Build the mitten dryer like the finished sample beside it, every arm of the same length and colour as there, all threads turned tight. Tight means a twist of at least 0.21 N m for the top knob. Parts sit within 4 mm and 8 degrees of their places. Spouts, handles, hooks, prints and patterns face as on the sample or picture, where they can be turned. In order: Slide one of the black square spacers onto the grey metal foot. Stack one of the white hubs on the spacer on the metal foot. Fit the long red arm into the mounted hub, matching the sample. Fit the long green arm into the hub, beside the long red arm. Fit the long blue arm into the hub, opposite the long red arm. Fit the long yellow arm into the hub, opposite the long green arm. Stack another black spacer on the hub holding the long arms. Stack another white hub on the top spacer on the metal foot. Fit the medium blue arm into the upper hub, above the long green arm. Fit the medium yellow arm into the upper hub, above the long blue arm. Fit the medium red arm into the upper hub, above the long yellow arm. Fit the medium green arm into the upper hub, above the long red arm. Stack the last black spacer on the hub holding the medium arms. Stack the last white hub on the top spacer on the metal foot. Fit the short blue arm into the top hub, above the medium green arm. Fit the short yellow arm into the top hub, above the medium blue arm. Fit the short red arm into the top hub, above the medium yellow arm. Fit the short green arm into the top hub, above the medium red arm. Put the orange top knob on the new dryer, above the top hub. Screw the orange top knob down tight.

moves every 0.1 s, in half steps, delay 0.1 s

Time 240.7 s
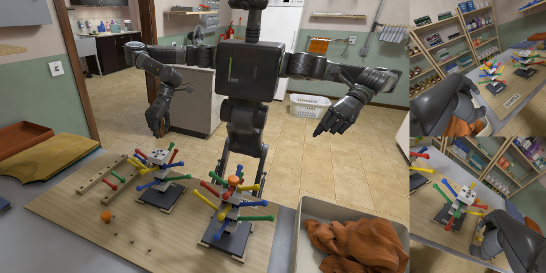C531 R458616444503600499449501414021t515522624i515572625m506543574r490540566l478539559e421553526 L591587400458591503562526574018t515476624i516430625m506456574r490460566l478461560e683563468

R427574520495498496500t500502500
R429576520495496496500t501507498i501490498m500500499r500500499
R432574516495496493500t500501500i500499500m499500500r500499500e501510543
R442570514t501507499i501492499m500500499r500500499
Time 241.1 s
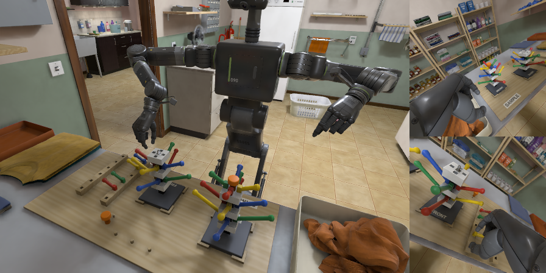C531 R443631448507600497451500413012t515527623i516565625m506543574r490540566l478539559e420560539 L591587400458591503562526574018t515476624i516430625m506456574r490460566l478461560e683563468

R451564512497498497500t501515496i502485495m500500497r500500497l501500498
R471556510t500498501i500503501m500500501r500500501l501500500
R483542504498500499500r500500501
R494528501i498512503
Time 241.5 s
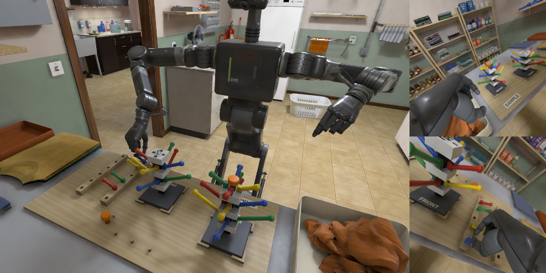C531 R435644450509599495453500412004t516533623i516560624m506543573r490540565l479539558e421562542 L591587400458591503562526574018t515476624i516430625m506456574r490460566l478461560e683563468

R498516499l500500501
hold
hold
R500500500
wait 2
